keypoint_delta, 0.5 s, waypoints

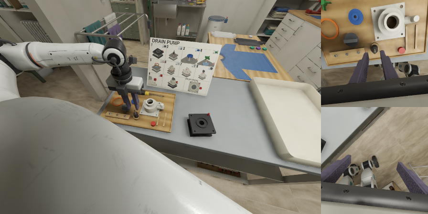R 405 260 -31, 0 100 0, 47 1 -88, 128. L -134 414 323, 0 100 0, 98 0 -18, 32. Base. Head 32 52. Camera 526, 0 79 61, 100 0 0

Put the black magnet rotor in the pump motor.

L501539500500499500500499500
